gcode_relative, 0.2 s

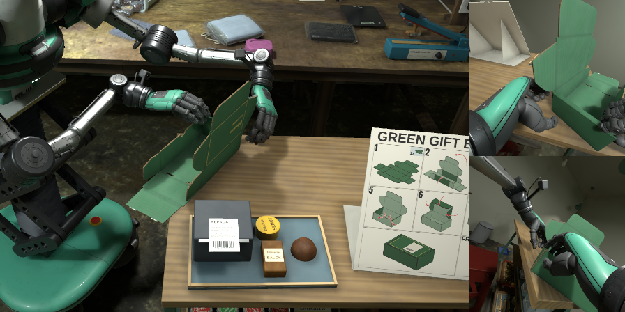R 497 133 868, 69 12 -71, 71 9 70, 19, tips 14 49 121, 23 88 125, 4 80 126, -12 80 122, -28 82 109. L 632 151 863, -27 -62 -74, -81 56 -17, 50, tips 15 -14 124, 22 -80 125, 4 -79 125, -12 -79 122, -28 -81 110. Base. Camera 976 -828 1639, -27 72 -64, 92 39 6

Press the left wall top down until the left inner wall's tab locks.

T1 G91 G1 X0.0 Y0.0 Z0.0 A0.0 B0.0 C0.0 S4.4
T2 G91 G1 X-5.1 Y-8.2 Z2.0 A-1.3 B3.5 C1.6 S49.8
